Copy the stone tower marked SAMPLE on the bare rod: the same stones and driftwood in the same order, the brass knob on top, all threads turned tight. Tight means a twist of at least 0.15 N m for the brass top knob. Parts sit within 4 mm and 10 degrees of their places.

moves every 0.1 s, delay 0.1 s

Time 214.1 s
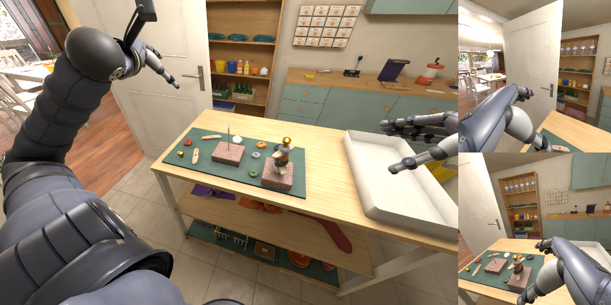C541 R582554313438567542538479590096t515488623i521606624m504606625r487607622l472604602e619596230 L458537374537565566554542427096t515512623i521394624m504394625r487393622l472396602e393569314 E535541

hold
R500498500 L500498500
R500493500e500493500 L500493500e500493500
R500486500e500486499 L500486500e500486500
R500480499e500480500 L500480499e500480500
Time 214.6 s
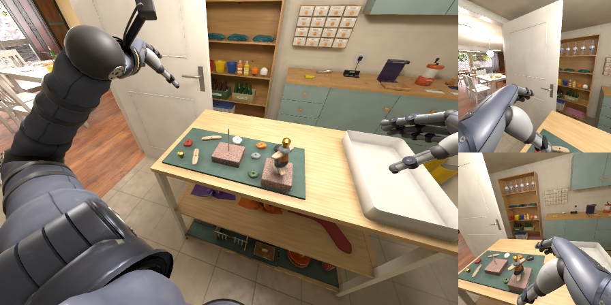C541 R582554313438567542538479590096t515488623i521606624m504606625r487607622l472604602e619597230 L458536374537566566554542427096t515512623i521394624m504394625r487393622l472396602e393570314 E535541

R500476499e501477502 L500476499e500476500
R500476500e501477502 L500475500e500476501
R500479500e500479501 L500479500e500479500
R500480500e500481500 L500481500e500481500
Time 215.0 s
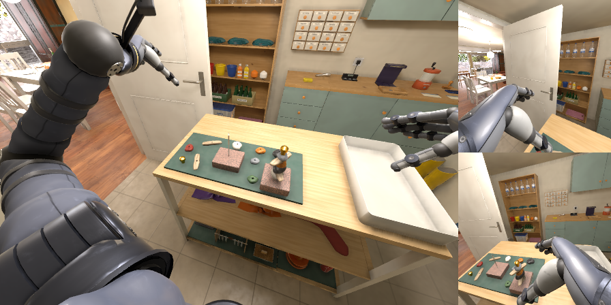C541 R582553313438567542538479590096t515488623i521606624m504606625r487607622l472604602e619596231 L458535374537565566554542427096t515512623i521394624m504394625r487393622l472396602e393569315 E535541

R500480500e500481500 L500481500e500481500
R500481500e500481500 L500480499e500481500
R500481500e500481500 L500481499e500481500
R500481500e500481499 L500481500e500481500
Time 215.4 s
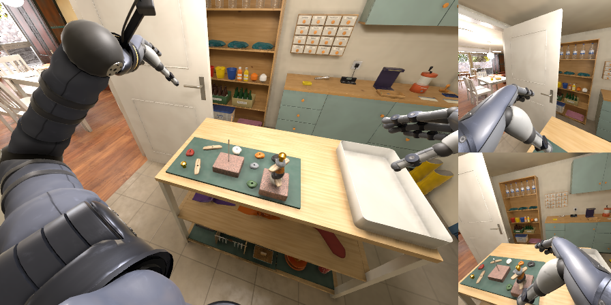C541 R582552313438567542538479590096t515488623i521606624m504606625r487607622l472604602e619596231 L458535374537565566554542427096t515512623i521394624m504394625r487393622l472396602e393569315 E535541

R500480499e500480500 L500480500e500480500
R500481499e500481500 L500481500e500481500
R500482500e500482499 L500482500e500483500
R500484500e499483498 L500484500e500484500
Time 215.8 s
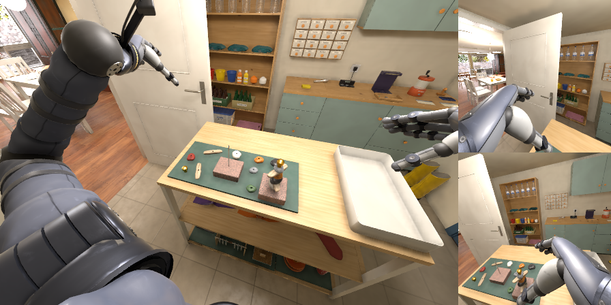C541 R582552313438567542538479590096t515488623i521606624m504606625r487607622l472604602e619596231 L458535374537566566554542427096t515512623i521394624m504394625r487393622l472396602e393568315 E535541

R500488500e498487497 L500488500e500488499
R500494500 L500494500
hold
hold
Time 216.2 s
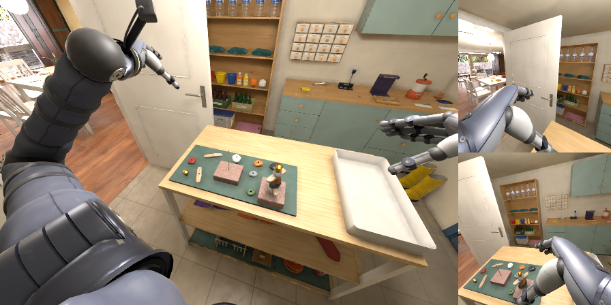C541 R582555313438567542538479590096t515488623i521606624m504606625r487607622l472604602e619596230 L458537374537565566554542427096t515512623i521394624m504394625r487393622l472396602e393570315 E535541

hold
hold
L500499499
B500500504
B501500511
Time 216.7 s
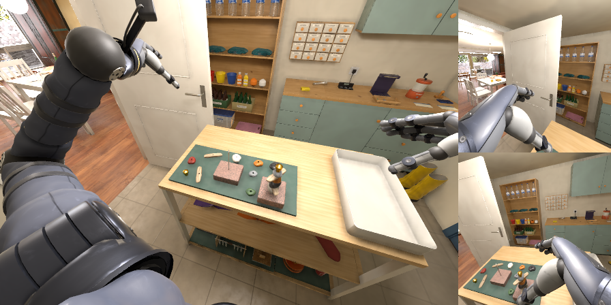C541 R582554313438567542538479590096t515488623i521606624m504606625r487607622l472604602e619596230 L458536374537566566554542427096t515512623i521394624m504394625r487393622l472396602e393569314 E535541

B502500521
R499500501 B502500531
L498500501 B502500540
L497500500 B503500547
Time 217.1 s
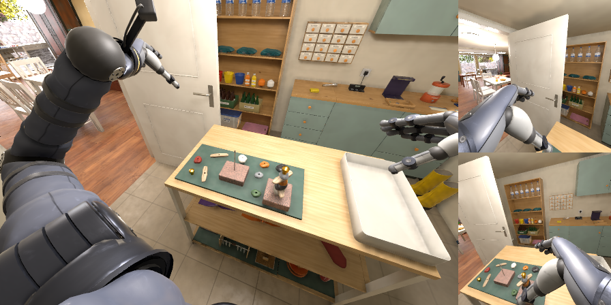C541 R582554313438567542538479590096t515488623i521606624m504606625r487607622l472604602e618596230 L458536374537566566554542427096t515512623i521394624m504394625r487393622l472396602e393569314 E535541

R498499500 L498500499 B504500554
B504500561
L500500500 B505500566
B505500571
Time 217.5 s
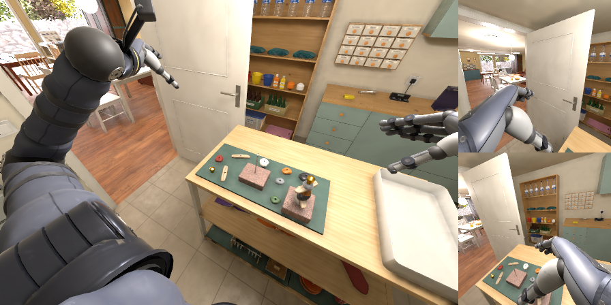C541 R582554313438567542538479590096t515488623i521606624m504606625r487607622l472604602e618596230 L457536374537566566554542427096t515512623i521394624m504394625r487393622l472396602e393570314 E535541

B505500575
B505500577
L498499499 B505500579
R499500500 B506500580
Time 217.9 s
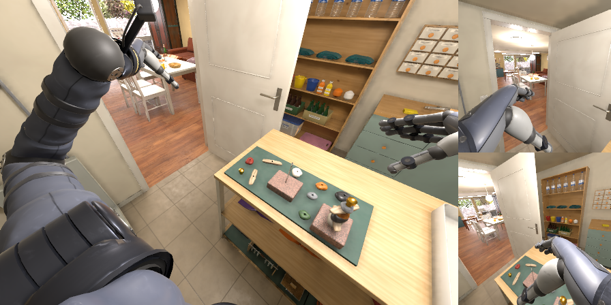C541 R582554313438567542538479590096t515488623i521606624m504606625r487607622l472604602e619596230 L457537374537566566554542427096t515512623i521394624m504394625r487393622l472396602e393570314 E535541

B506500579
B505500576
B505500573
R500499498 B505500570
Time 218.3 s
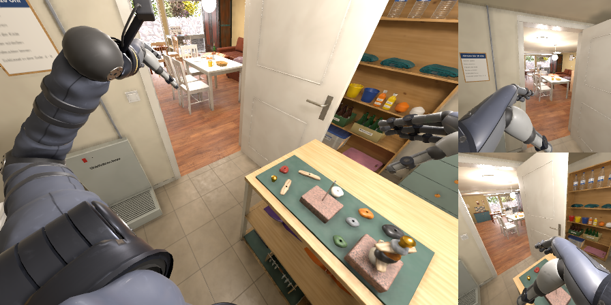C541 R582554313438567542538479590096t515488623i521606624m504606625r487607622l472604602e618596230 L457536374537566566554542427096t515512623i521394624m504394625r487393622l472396602e393570314 E535541

B505500565
L501500499 B504500558
B503500551
R501500499 B503500543
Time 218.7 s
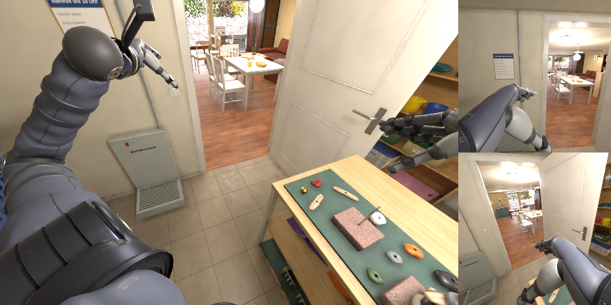C541 R582554313438567542538479590096t515488623i521606624m504606625r487607622l472604602e619596230 L457537374538565566554542427096t515512623i521394624m504394625r487393622l472396602e394570314 E535541

L501499499 B503500534
B502500526
R502500499 L502500500 B501500517
L502500500
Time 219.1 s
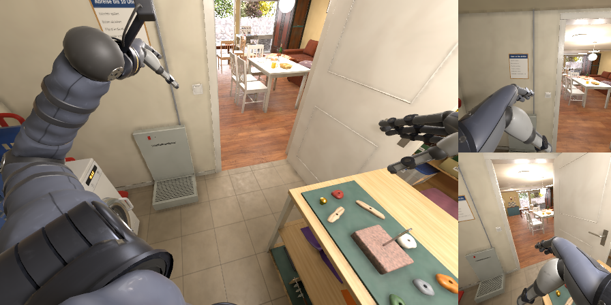C541 R582554313438567542538479590096t515488623i521606624m504606625r487607622l472604602e619596230 L457536374538565566554542427096t515512623i521394624m504394625r487393622l472396602e394570314 E535541

B504500495
B512500481
B521499466
R506502503 L506501505 B529499454
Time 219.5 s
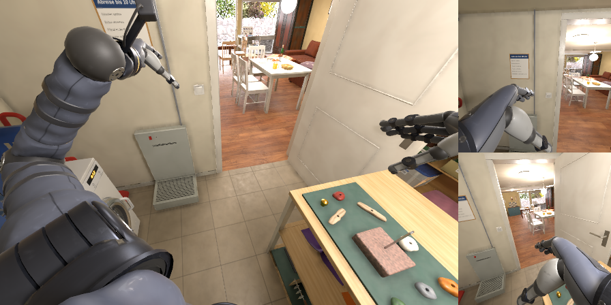C541 R582554313439567542538478590096t515488623i521606624m504606625r487607622l472604602e620596231 L458536374538565566554542427096t515512623i521394624m504394625r487393622l472396602e395570316 E535541

L507501505 B536498445
R504502501 B541498437
B544498432
L502499498 B544497431
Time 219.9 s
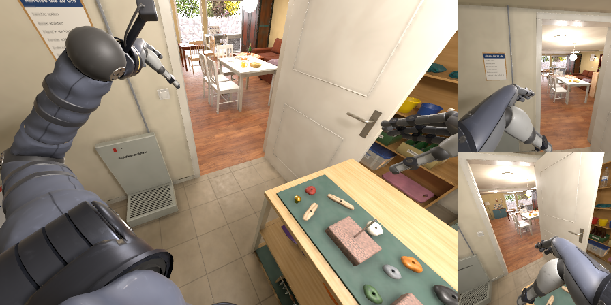C541 R583554312438567542538479590096t515488623i521606624m504606625r487607622l472604602e619596229 L458537374538566566554542427096t515512623i521394624m504394625r487393622l472396602e394569314 E535541

B542497432
B538498440
L499499498 B533498449
B526499459
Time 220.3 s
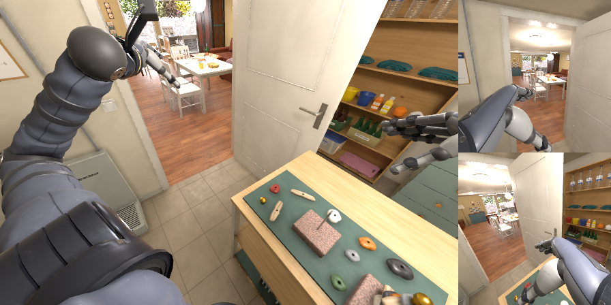C541 R582555312438567542538479590096t515488623i521606624m504606625r487607622l472604602e618596229 L458537374537566565554542427096t515512623i521394624m504394625r487393622l472396602e393568314 E535541

R497498498 B517499473
R496498498 L496499497 B508500488
R495498498 L494499496
hold
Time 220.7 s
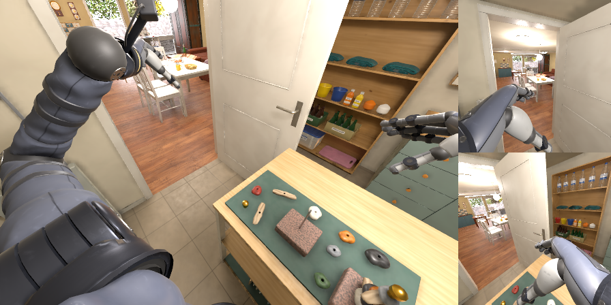C541 R582555312438567542538479590096t515488623i521606624m504606625r487607622l472604602e618596229 L458537374537566566554542427096t515512623i521394624m504394625r487393622l472396602e392569314 E535541

hold
hold
hold
B500500500 E495502
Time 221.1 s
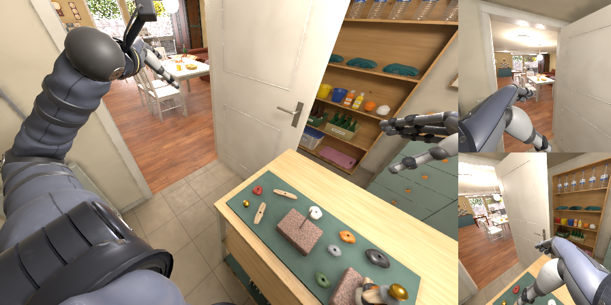C541 R582554313438567542538479590096t515488623i521606624m504606625r487607622l472604602e619596230 L458537374537565566554542427096t515512623i521394624m504394625r487393622l472396602e394569315 E535541

E474508
E442517
E409527
E388533
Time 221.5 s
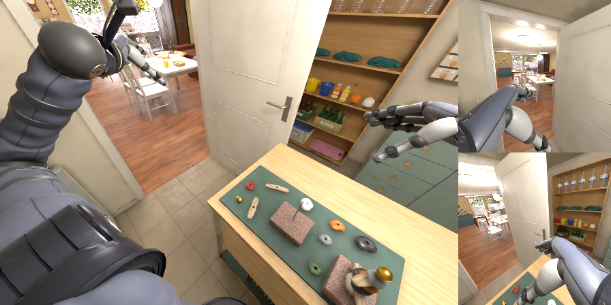C543 R574554320435567535529479593096t515488623i521606624m504606625r487607622l472604602e618595242 L444536369531565569561542433096t515512623i521394624m504394625r487393622l472396602e386569304 E529543

E386534
E402529
E434520
hold
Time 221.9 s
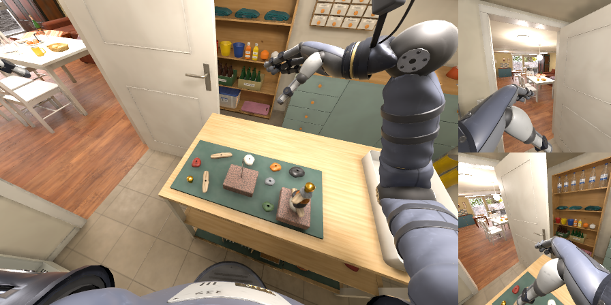C551 R523551344426567501483479596096t515488623i521606624m504606625r487607622l472604602e599592295 L386533328496566575585542469096t515512623i521394624m504394625r487393622l472396602e364566242 E502551

hold
hold
hold
hold
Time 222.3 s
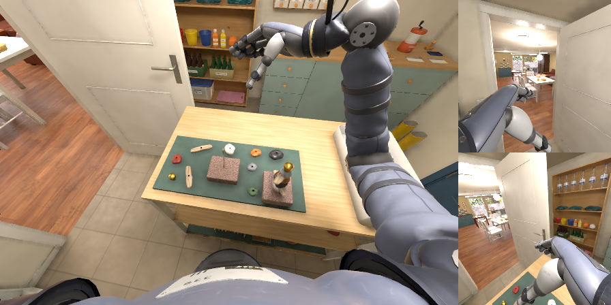C553 R510550346426567492471479593096t515488623i521606624m504606625r487607622l472604602e591592306 L375532314487566574588542479096t515512623i521394624m504394625r487393622l472396602e364565226 E495553

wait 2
Lm500503500
Li498500500m500520498r500513502l500503502
Li496500500m500547483r501546492l502524507
Li495500500m502556459r502562468l506556494
Lm502541454r502551450l507562465
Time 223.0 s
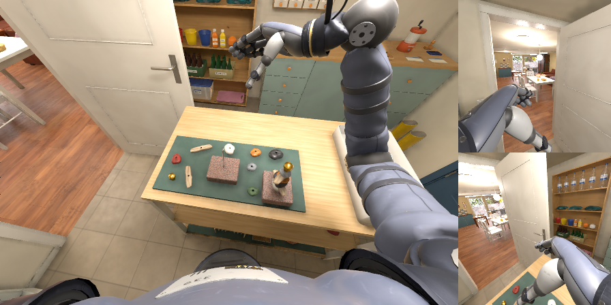C553 R510550346426567492471479593096t515488623i521606624m504606625r487607622l472604602e591592306 L375532314487566574588542479086t515512623i518395624m504428617r488424620l473410608e364565226 E495553

Li498500500m502517466r501521456l504540454
Lr501505477l502511463
Ll501500487
Lr501500498l500499496
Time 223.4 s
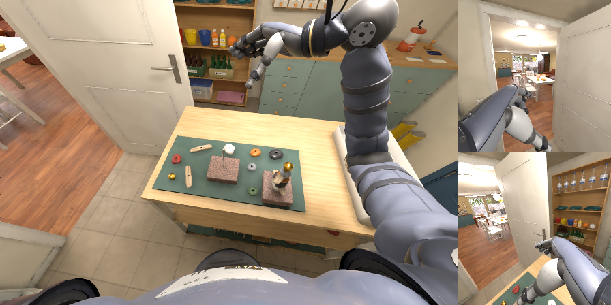C553 R510550346426567492471479593096t515488623i521606624m504606625r487607622l472604602e591592306 L375532314487566574588542479072t515512623i516395624m506457575r490460571l478462563e364565226 E495553

Lr500500498l500499498
Lr500500498e500505504
Lr500500498e501507509
Lr500500498
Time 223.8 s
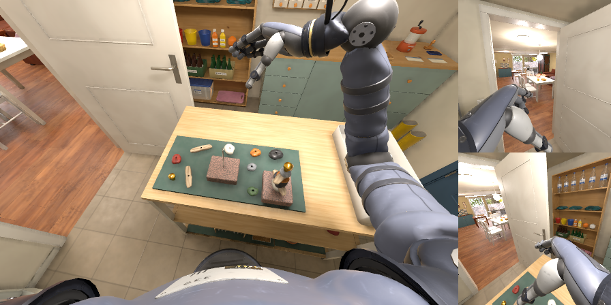C553 R510550346426567492471479593096t515488623i521606624m504606625r487607622l472604602e591592306 L375532314486565574588542479072t515512623i516395624m506457575r490460568l478461560e364566227 E495553

Lr500500498e501507508
R503502500 L502502501t500495501i500505501
R510508501500501500500 L510508506499502500500
R519516501499505500500 L520518511498507499500t500486503i500513503m500500498r500500498l500500498
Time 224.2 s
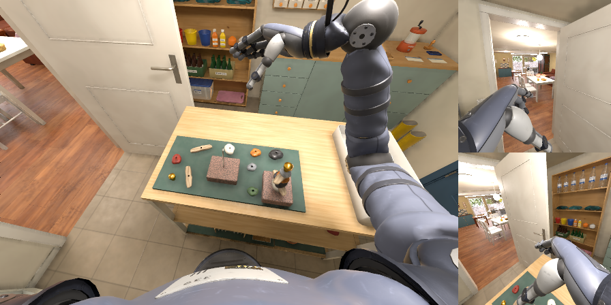C553 R511551346426567493471479593096t515488623i521606624m504606625r487607622l472604602e591592306 L375533314487566574588542479068t515510624i516398625m506457575r490460566l478461560e364569230 E495553

R527526502497514499500 L529527516496514497500t500494500i500506500m500500499r500500499l501500500
R531532502495521498500e522518473 L534534521494519496500t500491502i500510502l501500499
R531535501494524498500e520518472 L536536522494521496500t500503499i500497499r500500501l500500501
R530536501494524498500e518516472 L535537522494522496500t500501499i500498499m500500501e505521505
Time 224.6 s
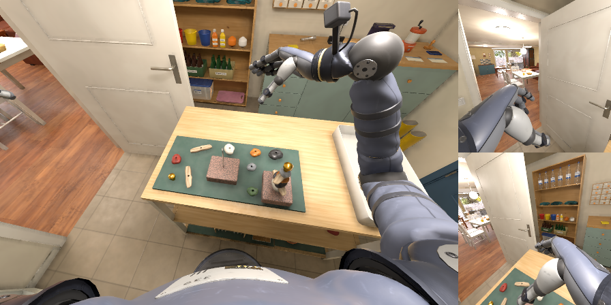C553 R522563348427568507494484599096t515488623i521606624m504606625r487607622l472604602e599599297 L389546322506571570583536456053t515500625i516408626m506457574r490460565l479461559e365573231 E495553

R529535502494524498500e515514473 L535537523494522496500e505519506
R529535502494524498500e511512475 L536537524494522496500i499499500e504512505
R530536502494524498500e509511477 L536537524494521496500e502506505
R529536502494524498500e506511479 L535537523494521496500
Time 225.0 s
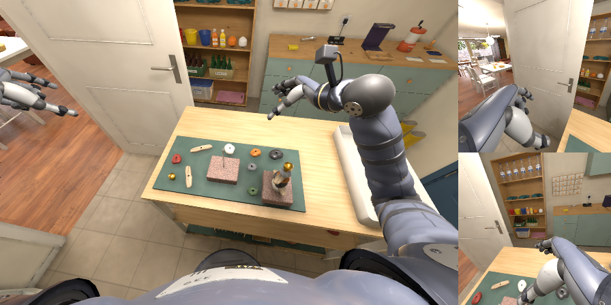C553 R536579349435571526531493595096t515488623i521606624m504606625r487607622l472604602e606605284 L406563332532576556565526429056t515502624i515404625m506457574r490460566l478461560e367579233 E495553

R529536502493524497500e502511482 L535537523494522496500
R527534502494522497500 L536538524494522495500e508516522
R521528502496515498500 L536538525494521495500e513526530
R514520502498508499500 L536538526494521496500
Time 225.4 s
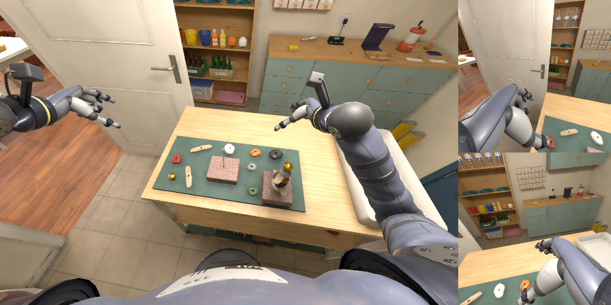C553 R549594351449576540561499579096t515488623i521606624m504606625r487607622l472604602e608610275 L423580341552578534539514409056t515502624i515404626m506457574r490460566l478461560e368583240 E495553

R508510502 L537538525494522496500
L537538525494521496500
L537538525495520496500
L537538524496517497500
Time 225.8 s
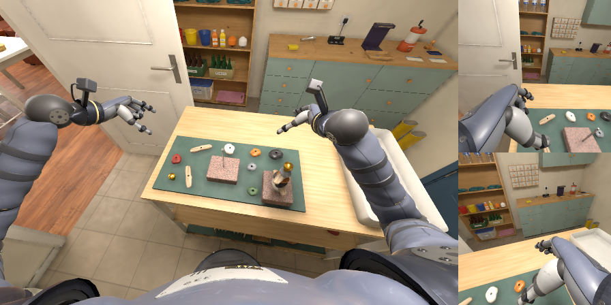C553 R552598351451576542564500577096t515488623i521606624m504606625r487607622l472604602e609611271 L440597351564577508509503400056t515502624i515404626m506457574r490460566l478461560e377594255 E495553

L537538523498509498500
L538538522
L538539520
L538539521
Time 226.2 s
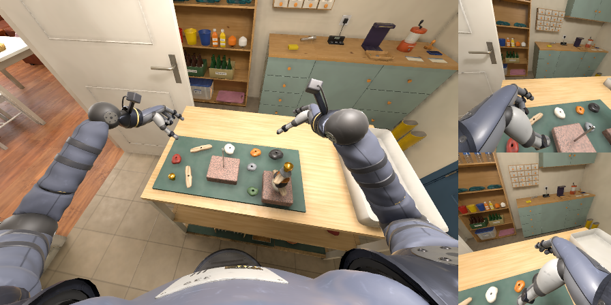C553 R552598351451577541564500577096t515488623i521606624m504606625r487607622l472604602e609611271 L457614361566575497496500400056t515502624i515404626m506457574r490460566l478461560e390603267 E495553

L537539522
L537539522
L537539521
L537539520
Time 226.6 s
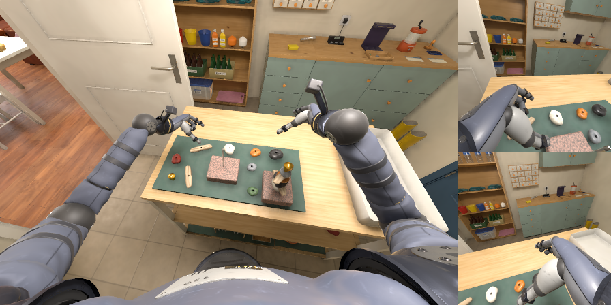C553 R552598351451577541564500577096t515488623i521606624m504606625r487607622l472604602e609611271 L474631370566575497496500400056t515502624i515404626m506457574r490460566l478461560e404611275 E495553

L537540520
L534538518
L526532513
L517522509
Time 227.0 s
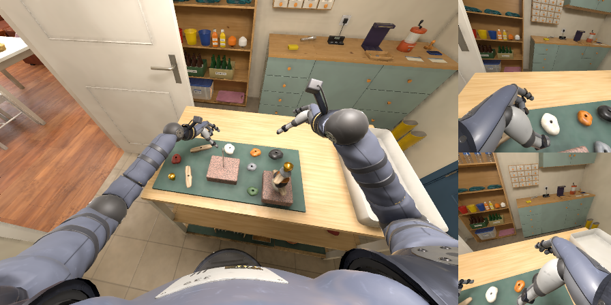C553 R552598351451577541564500577096t515488623i521606624m504606625r487607622l472604602e609611271 L489648378566575497496500400056t515502624i515404626m506457574r490460566l478461560e420615281 E495553

L507511504
hold
hold
hold
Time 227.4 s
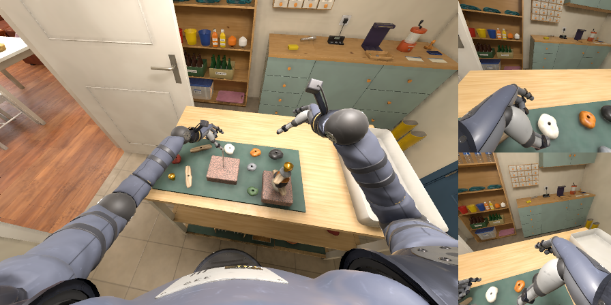C553 R552598351451577541564500577096t515488623i521606624m504606625r487607622l472604602e609611271 L492652380566575498497500400056t515502624i515404626m506457574r490460566l478461560e426615283 E495553

hold
L502505500
L505510499
L508515497
L509518497
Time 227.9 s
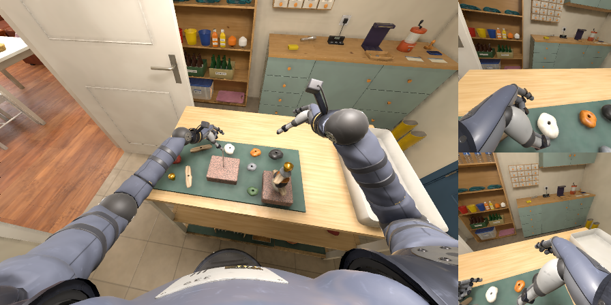C553 R552598351451577541564500577096t515488623i521606624m504606625r487607622l472604602e609611271 L493655379566575498497500400056t515502624i515404626m506457574r490460566l478461560e427616283 E495553

L511519497
L511519498500499500500
L510517499
L510513499t499494500i500502499
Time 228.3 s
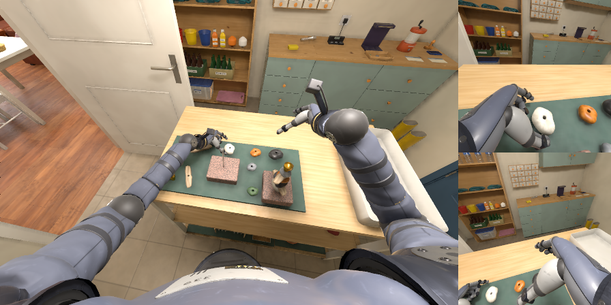C553 R552598351451577541564500577096t515488623i521606624m504606625r487607622l472604602e609611271 L498663378566575498497500400056t515502624i515404626m506457574r490460566l478461560e432617282 E495553

L507509499i500503499
L505506499t500494500i501503499
L502503500t500494500i500506500
Lt500494500i500507500
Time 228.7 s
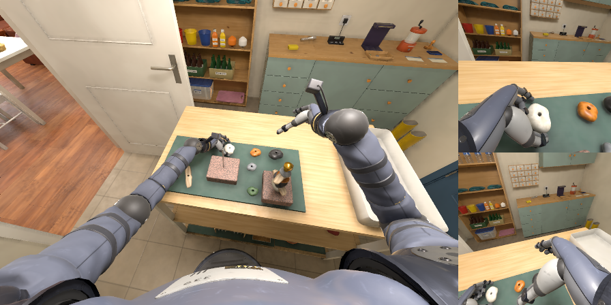C553 R552598351451577541564500577096t515488623i521606624m504606625r487607622l472604602e609611271 L501668378566575498498500400050t515496624i515407625m506457574r490460566l478461560e436618283 E495553

Lt500499500i500507500
Li500506500
Li500506500
Li500506500
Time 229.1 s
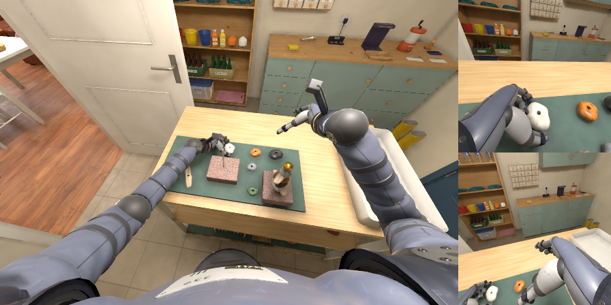C553 R552598351451577541564500577096t515488623i521606624m504606625r487607622l472604602e609611271 L501668378566575499498500400043t515495624i515416625m506457574r490460566l478461560e436618283 E495553

Lt500496500i500503500
Lt501489500i501508500m500500498r500499498l501500498
Lt501483500i501514499m500500497r500500497
Lt501482500i501516499m500500497l501500497
Lt501482499i502517498m500500497r500500497l501500497
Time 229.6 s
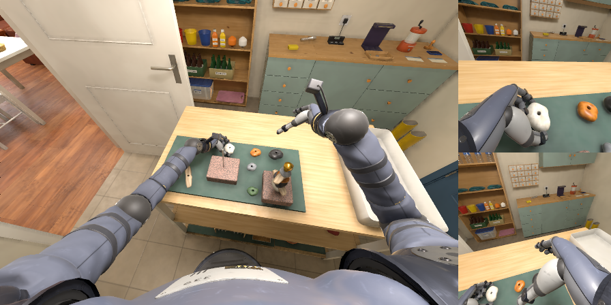C553 R552598351451577541564500577096t515488623i521606624m504606625r487607622l472604602e609611271 L501668378566575499498500400041t515493624i515418625m506457573r490460565l479461558e436618283 E495553

Li502517498m500500497r500500497
L501498500m500500497r500500497l501500498
L500488499m500500497r500500497l500500498
L500477498500497500500
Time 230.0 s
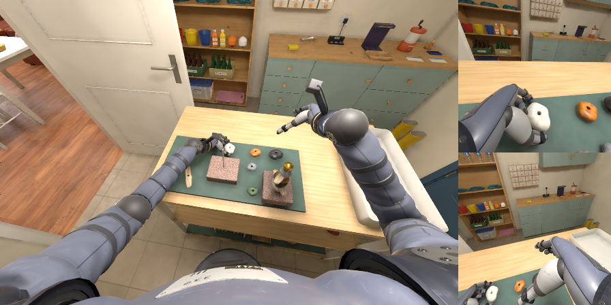C553 R552598351451577541564500577096t515488623i521606624m504606625r487607622l472604602e609611271 L502667378566575498498500400040t515492624i515418625m506457569r490460561l479461555e436618283 E495553

L500468496499489500500m500500497r500499497l500500498
L500462493499481500500
L499459490500476501500m500500497r500499498l500499498e508516479
L499458487500474501500e506510485
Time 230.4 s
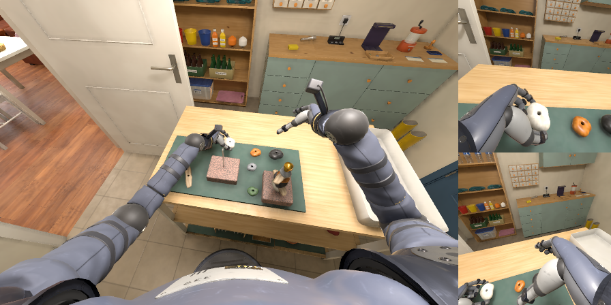C553 R552598351451577541564500577096t515488623i521606624m504606625r487607622l472604602e609611271 L501652376565575511518499402040t514492624i515418625m506457566r491459558l479461553e434622278 E495553

L498458485500474500500e501504493
L497460482500474500500t502483499m500499498r499499499l500499499e499499501
L497463477500474500500e503498503
L496464474501474500500e515501500
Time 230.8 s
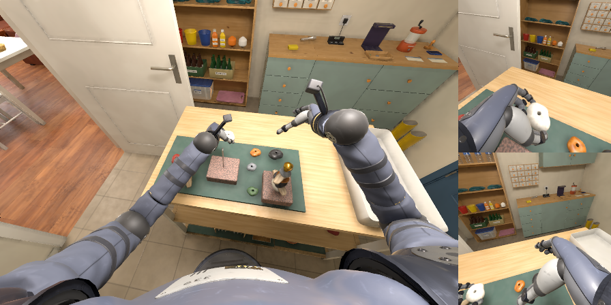C553 R552598351451577541564500577096t515488623i521606624m504606625r487607622l472604602e609611271 L500634370555575536555500417040t515492624i515418625m506456563r490459557l478459552e435624274 E495553

L497467470500474500500i501517498m500499500r500498499l500499499e526505497
L497471466499474500500e530504497
L496477463499474500500e522499503
L495482462499474501500e512493512
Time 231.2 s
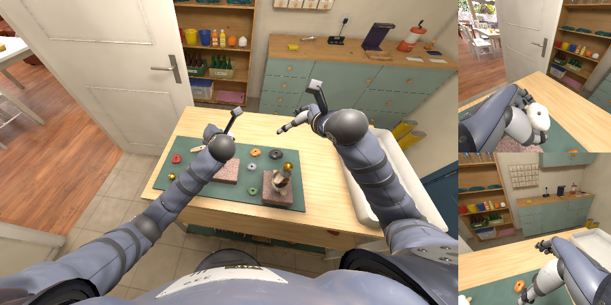C553 R552598351451577541564500577096t515488623i521606624m504606625r487607622l472604602e609611271 L497620357537575555583499445041t515493625i515418625m506455563r490457556l478458551e444626273 E495553

L495493468499481501500e506495508
L497505478499490501500e503501497
L498508488499495501500e501503495
hold
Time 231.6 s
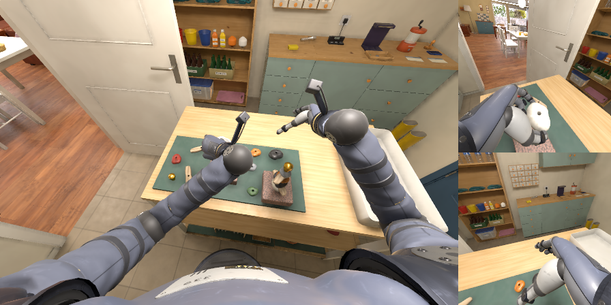C553 R552598351451577541564500577096t515488623i521606624m504606625r487607622l472604602e609611271 L494619345522575562594500467041t515493625i515419625m506455563r490457556l478458551e447625274 E495553

hold
hold
L501504500
L501507499
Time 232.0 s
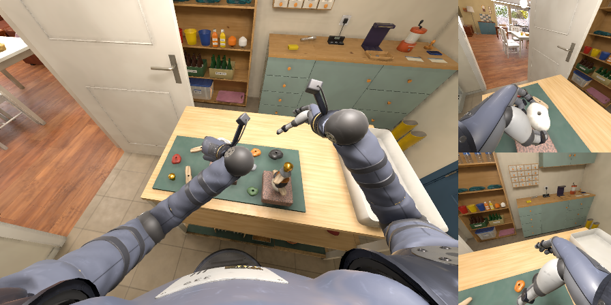C553 R552598351451577541564500577096t515488623i521606624m504606625r487607622l472604602e609611271 L494619344521575562595500467041t515493625i515418625m506455563r490457556l478458551e448625274 E495553

L500508499
L500508500
L500508500
L499508499
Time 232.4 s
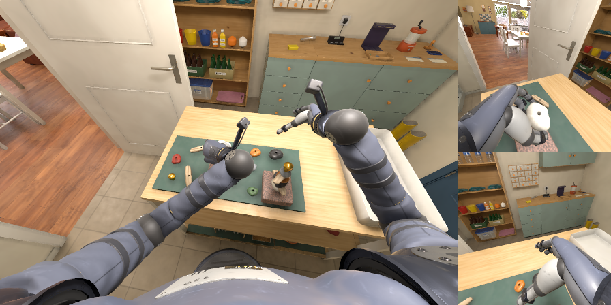C553 R552598351451577541564500577096t515488623i521606624m504606625r487607622l472604602e609611271 L495623344521575562595500467041t515493625i515418625m506455563r490457556l478458551e447626272 E495553

L499510499
L500515500
L500528500e493506490
L500539500e491507486
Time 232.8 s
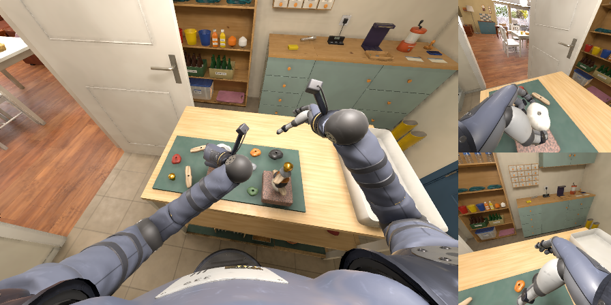C553 R552598351451577541564500577096t515488623i521606624m504606625r487607622l472604602e609611271 L495630345521575562595500467041t515493625i515419625m506455563r490457556l478458551e446627270 E495553

L500544499e492507484
L500543499e494506486
L500536499e496505489
L499528499e497504492
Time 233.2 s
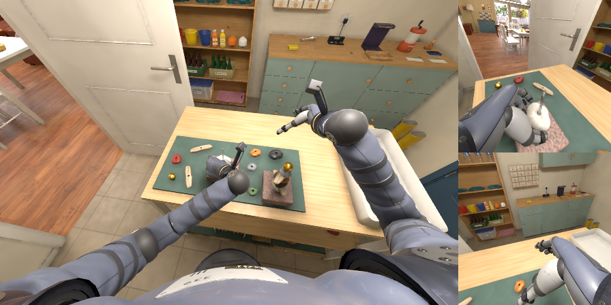C553 R552598351451577541564500577096t515488623i521606624m504606625r487607622l472604602e609611271 L495649344521575562595500467041t515493625i515419625m506455563r490457556l478458551e443630264 E495553

L499519499
L500511500
L500507500
L500505499t500487499i501513499
